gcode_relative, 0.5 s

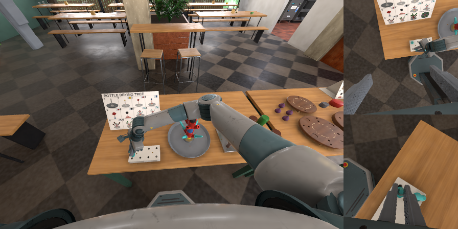R 419 229 123, -14 39 -91, 91 40 3, 14. L 447 360 723, 0 0 -100, 0 -100 0, 128. Base. Camera 132 -1 819, 64 -5 -77, -7 -100 0

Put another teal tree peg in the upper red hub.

T1 G91 G1 X10.7 Y-106.2 Z45.7 A2.5 B-7.9 C8.7 S0.0
T2 G91 G1 X0.1 Y-0.7 Z0.1
